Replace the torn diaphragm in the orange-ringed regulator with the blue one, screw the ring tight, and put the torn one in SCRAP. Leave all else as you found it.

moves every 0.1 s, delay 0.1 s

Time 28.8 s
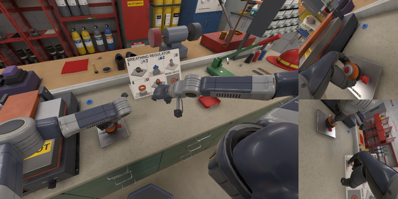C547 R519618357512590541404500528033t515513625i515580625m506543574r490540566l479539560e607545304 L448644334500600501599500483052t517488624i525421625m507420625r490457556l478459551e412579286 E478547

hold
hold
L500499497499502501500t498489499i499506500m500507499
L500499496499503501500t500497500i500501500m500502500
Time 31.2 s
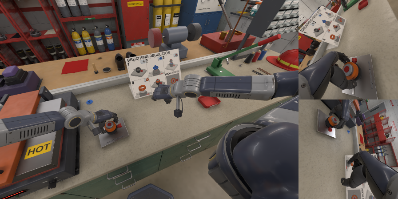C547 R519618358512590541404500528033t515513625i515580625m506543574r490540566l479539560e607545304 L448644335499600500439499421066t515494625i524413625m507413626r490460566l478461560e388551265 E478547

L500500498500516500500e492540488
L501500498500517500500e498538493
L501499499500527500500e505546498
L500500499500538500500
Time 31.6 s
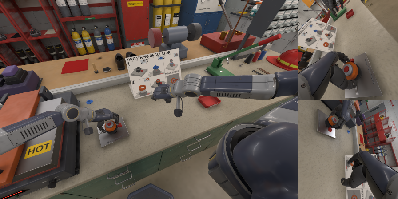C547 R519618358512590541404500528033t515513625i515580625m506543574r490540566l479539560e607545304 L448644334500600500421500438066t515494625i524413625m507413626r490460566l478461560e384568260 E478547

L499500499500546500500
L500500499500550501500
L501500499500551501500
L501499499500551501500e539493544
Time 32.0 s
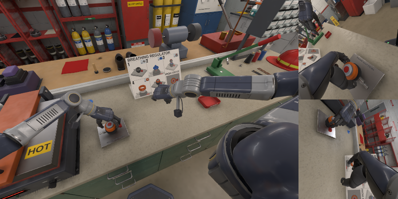C547 R519618358512590541404500528033t515513625i515580625m506543574r490540566l479539560e608545304 L448644334500600500400500499066t515494625i524413625m507413626r490460566l478461560e393581268 E478547

L500499498500552501500e543485543
L499499499500552501500
L500498500500548501500e547490532
L500499499500543501500
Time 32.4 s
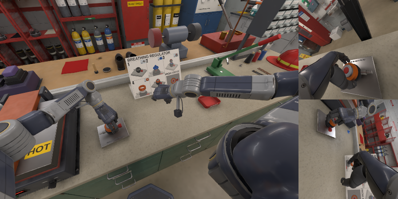C547 R519618358512590541404500528033t515513625i515580625m506543574r490540566l479539560e607545304 L448644334501600500429500570066t515494625i524413625m507413626r490460566l478461560e410577285 E478547

L499498499500530502500
hold
L498499498500502501500
hold
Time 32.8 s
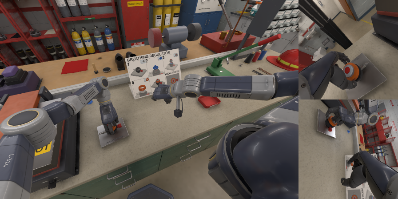C547 R519618358512590541404500528033t515513625i515580625m506543574r490540566l479539560e607545304 L448644334500600500465500594066t515494625i524413625m507413626r490460566l478461560e420575291 E478547

L499500499m500501500
L500500499501500500500t500496500i500505500m500505500
L500500499501499500500
Lt500496500i500505500m500505500
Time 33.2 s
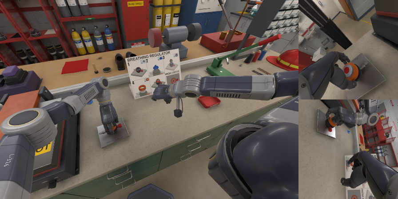C547 R519618358512590541404500528033t515513625i515580625m506543574r490540566l479539560e607545304 L448644334500600500465500594064t515493625i524414625m507414626r490460566l478461560e421575291 E478547

L499500498500498500500t500496500i500505500m500505500
L499500498500497500500i500505500m500506500
L499499498500496500500t500501500i500505500m500501500
L499499499500491500500t500496500i500502500m500503499l501500499e496498498
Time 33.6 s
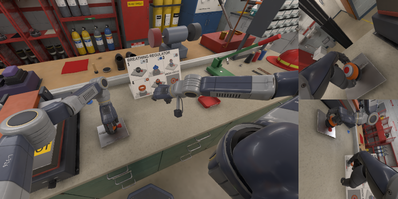C547 R519618358512590541404500528033t515513625i515580625m506543574r490540566l479539560e607545304 L448644334500600500462500593055t515490625i524420626m507420626r490460566l478461560e420575291 E478547

L499499499500483500500t501487499i499504499m499506498r500499498l501499498
L499499499501470500500t502480498i499507499m499509498r500500497l501500497
L500499499501456499500i499509499m500510498r500500497l501500497e461506476
L499498498501449499500t501481498i499511499m500512498r500500497
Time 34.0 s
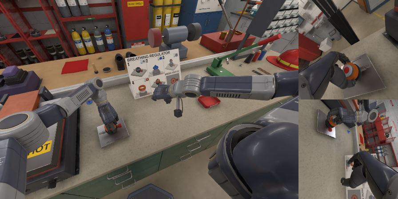C547 R519618358512590541404500528033t515513625i515580625m506543574r490540566l479539560e607545304 L448644334499600500438499579053t515488625i524420625m506420625r490460564l479461558e413576288 E478547

L499498498501447499500r500500497l501500498e455507462
L499497499500447499500t502481497r500500497l500500498
L499497499500447499500r500500497l500500498e465500460
L499497499501450500500
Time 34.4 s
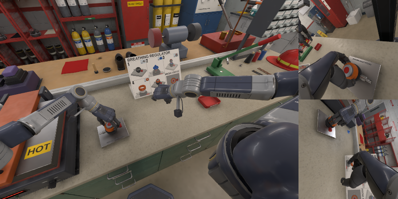C547 R519618358512590541404500528033t515513625i515580625m506543574r490540566l479539560e607545304 L448644334499600500401499512052t514488625i524421625m506420626r490460560l479461555e395578272 E478547

L499497499501455500500r500499498l500499498e478485472
L498497499501459500500e485472484
L498497499501468500500
L499497498501476500500m500513497r499499499l500499499e497470500
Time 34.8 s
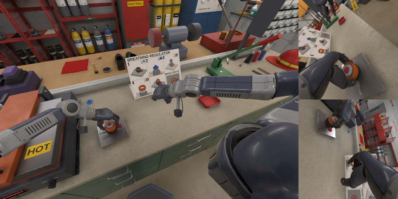C547 R519618358512590541404500528033t515513625i515580625m506543574r490540566l479539560e607545304 L448644335500600500417499445052t515487624i524420626m506419626r491459558l479460552e385572260 E478547

L498497498501480500500
L498497498501481501500e507464511
L498497498500481501500r500499499l500499499e511460514
L499498498500480501500
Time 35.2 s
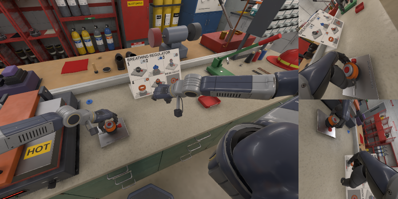C547 R519618358512590541404500528033t515513625i515580625m506543574r490540566l479539560e607544304 L448644334500600500439500420052t516487624i524420626m507419626r490458557l478459552e385558261 E478547

L499498497500480501500
L499497497500479500500
L498497498500479500500
L498497498501479501500e500519502
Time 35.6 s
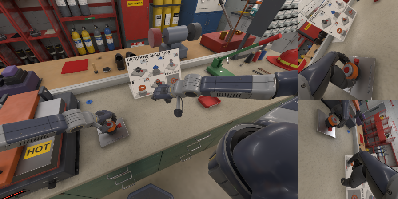C547 R519618357512591541404500528033t515513625i515580625m506543574r490540566l479539560e607544303 L448643334500600500466500406052t515487624i524420626m507419626r490458556l478458551e387555263 E478547

L499498497501470501500
L499497498500457501500e513526518
L499497498500449501500
L499497498500447501500e532524534
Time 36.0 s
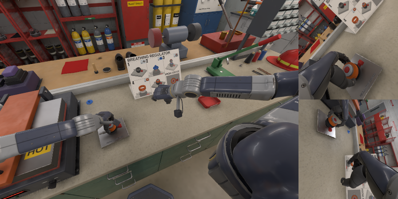C547 R519618357512591541404500528033t515513625i515580625m506543574r490540566l479539560e607545304 L448644334501600500513500401052t516487624i524420626m507419626r490458556l478458551e389566267 E478547

L499497498500447501500e537518535
L499497498500447501500
L499497498500450501500
L499497497499456501500e532514519
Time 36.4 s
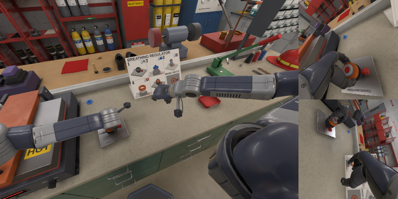C547 R519618357512590541404500528033t515513625i515580625m506543574r490540566l479539560e607545304 L448644335501600501581500441052t517488624i524420626m507420626r490458556l478458551e403576280 E478547

L499497497499470501500
Lt498481498m499512497r500499500
L500497497500498500500
hold
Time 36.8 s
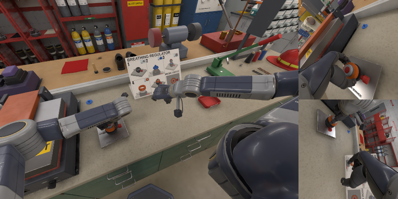C547 R519618357512591541404500528033t515513625i515580625m506543574r490540566l479539560e607545303 L448644334500600500599500483052t517488624i524421626m507420626r490458556l478458551e412581285 E478547

Lt498482497m500511497
L500498497t499491499i499505499m500505499
L500500497500502500500t500501500i500499500m499500500
L500500497500504500500t500502500i500498500m500498500
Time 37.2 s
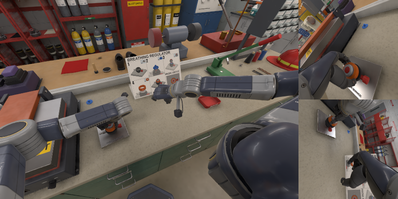C547 R519618357512591541404500528033t515513625i515580625m506543574r490540566l479539560e607545304 L448644334500600500599500483053t517488625i524420626m507420626r490457556l478458551e413581285 E478547

L499500498500507500500t500503500i500498500m500497500
L499500499500516500500t499504500i500497500m500497500
L499500499501529500500t499505500i500494500m500494500r500502502l500501502e480489490
L499499499501540500500t498503500i499495500r500502504l500501503
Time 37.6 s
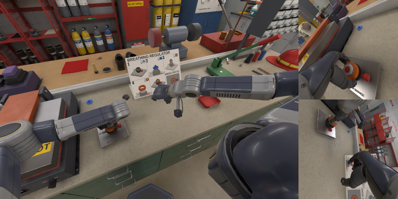C547 R519618358512590541404500528033t515513625i515580625m506543574r490540566l479539560e607545304 L448644335500600500594500465061t517492625i525416626m507416626r490457556l478458551e410580284 E478547

L499499499500547500500i499498500m500498500r500503504l501502506e467481478
L500499498500551500500t499500500m500500499r500501506l500501504
L500499498500551500500l500500503e466479469
L500500498500551500500r500499503l500500502e470476469
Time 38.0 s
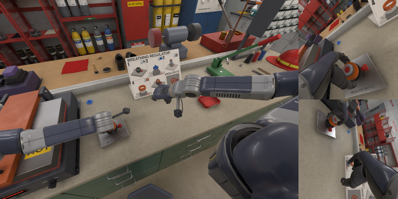C547 R519618358512590541404500528033t515513625i515580625m506543574r490540566l479539560e607545304 L448644334500600500547500412067t516494625i524413626m507413625r490460563l478460557e396573275 E478547

L500500498500552500500r500500502
L500499499500543499500r500500502e487471482
L499498500500530499500l501500501
L500498500500522499500
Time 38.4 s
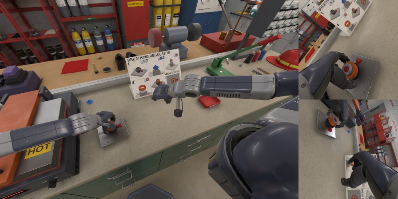C547 R519618358512590541404500528033t515513625i515580625m506543574r490540566l479539560e607545304 L448644334499600500481500402067t516494625i524413626m507413625r490460566l478460558e387561265 E478547

L500499499500520499500
L500499499500520499500l500501501
L499499500501519500500
L499499500501518500500
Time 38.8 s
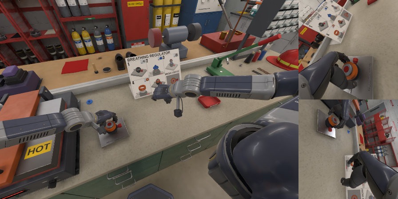C547 R519618358512590541404500528033t515513625i515580625m506543574r490540566l479539560e607545304 L448644334500600500451500413067t516494625i524413626m507413625r490460566l479461559e389550266 E478547

L500500499500517500500e488531489
L500500498500517500500e485543484
L500499498500518500500e490543486
L500499498500518500500e496539491
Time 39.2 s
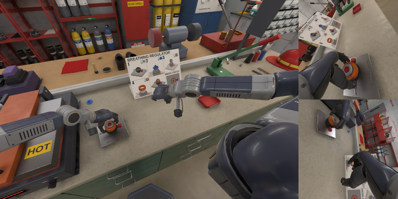C547 R519618358512590541404500528033t515513625i515580625m506543574r490540566l479539560e607545304 L448644335500600500430500428066t516494625i524413626m507413625r490460566l479461560e385559262 E478547

L501500499500523500500e503543497
L500500499500534500500
L500500499500543500500
L500500499500548501500
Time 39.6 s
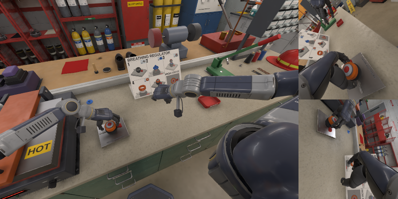C547 R519618358512590541404500528033t515513625i515580625m506543574r490540566l479539560e607545304 L448644335500600500407500464066t516494625i524413626m507413625r490460566l479461560e386576260 E478547

L500499499500551501500
L501499499500552500500e537495543
L501500499500552501500
L500499499500552501500e547485541
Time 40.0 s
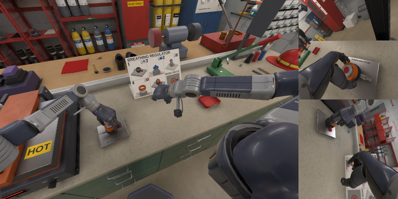C547 R519618358512590541404500528033t515513625i515580625m506543574r490540566l479539560e607545304 L448644334501600501408500539066t516494625i524413626m507413625r490460566l479461560e399579275 E478547

L500498499500550501500
L499498499500545502500
L499499499500536502500
L499499499501519501500
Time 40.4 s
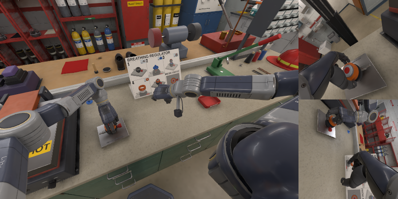C547 R519618358512590541404500528033t515513625i515580625m506543574r490540566l479539560e607544304 L448644334501600500456500590066t516494625i524413626m507413625r490460566l479461560e417575289 E478547

L498499499501506501500
hold
hold
L500500499500499501500t499496500i500504500m500505500
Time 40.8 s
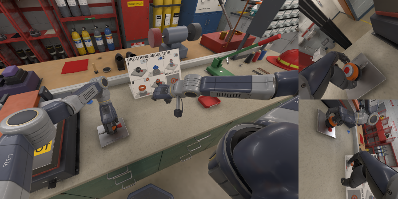C547 R519618358512590541404500528033t515513625i515580625m506543574r490540566l479539560e607544304 L448644335500600500466500594066t516494625i524413626m507413625r490460566l479461560e421574291 E478547

L500500498500498501500
L500499498500498500500i500504500m500505500
L499499498500498499500t500497500i500504500m500505500
L499499498500497500500t500497500i500504500m500505500e500497500
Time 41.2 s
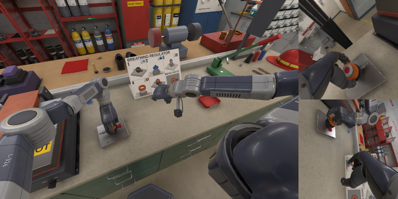C547 R519618358512590541404500528033t515513625i515580625m506543574r490540566l479539560e607544304 L448644335500600500463500593058t515491625i524417626m507418625r490460566l479461560e420575291 E478547

L499500498500495500500t500497500i500504500m499500500
L499499499500487500500t501501500i500505500m500499500
L499499499501478500500t501497500i500502500m500503500
L499499498501464500500t502489499i499505499m500507499r500500497l500499498e468504482
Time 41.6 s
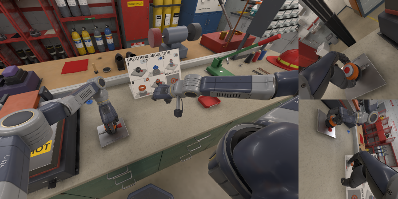C547 R519618358512590541404500528033t515513625i515580625m506543574r490540566l479539560e607545304 L448644334499600500450500586056t514490625i524420626m506418625r490460566l479461560e418574290 E478547

L499499498501453500500t501482498i499509499m500510498l501500497
L499498499500448499500t501482498i499509499r500500497l501499497e456507466
L499498499500447499500t502481498i499511499m500512498r500500497l501499497
L499497499501446500500r500500497e460503457
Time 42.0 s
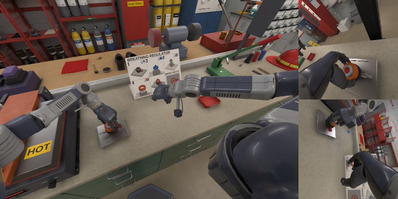C547 R519618358512591541404500528033t515513625i515580625m506543574r490540566l479539560e607545304 L448644334499600500406499533053t514488624i524420626m506420625r490460563l479460557e402577279 E478547

L499497499501447500500i498512498r500500497l500500498e466496460
L498497498501452499500r500500497l500500498
L498497498501457499500e481479477
L498497499501463500500m500512497r500499498l500499498
